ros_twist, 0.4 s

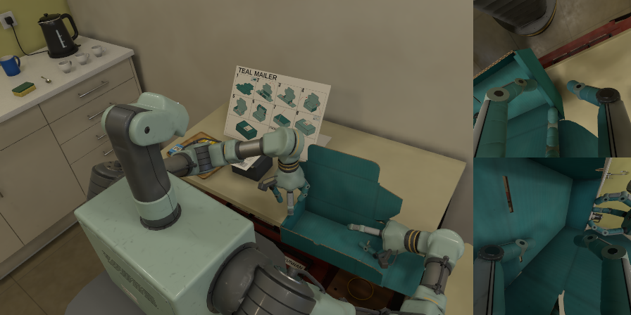R 539 -138 45, 3 90 -44, 38 40 84, 69, tips 0 -38 145, 40 24 146, -36 22 148. L 478 72 92, 0 -2 -100, -14 99 -2, 55, tips 0 36 147, 32 -17 146, -31 -16 146. Base. Camera -177 -408 951, 53 56 -63, 66 -74 -11

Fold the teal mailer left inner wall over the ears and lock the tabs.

right_twist: {linear: {x: 0.001, y: 0.000, z: -0.001}, angular: {x: 0.00, y: 0.00, z: 0.00}}
right_gripper: {position: 0.070}
right_thumb: {thumb_x: 0.000, thumb_y: 0.054, thumb_z: -0.004}
right_index: {index_x: 0.000, index_y: 0.000, index_z: 0.000}
right_middle: {middle_x: -0.025, middle_y: 0.022, middle_z: 0.005}
left_twist: {linear: {x: 0.003, y: -0.019, z: 0.072}, angular: {x: 0.00, y: 0.00, z: 0.00}}
left_gripper: {position: 0.056}
left_thumb: {thumb_x: 0.000, thumb_y: 0.000, thumb_z: 0.000}
left_index: {index_x: -0.002, index_y: -0.003, index_z: 0.002}
left_middle: {middle_x: 0.000, middle_y: -0.003, middle_z: 0.001}
cmd_vel: {linear: {x: 0.000, y: 0.000}, angular: {z: 0.000}}
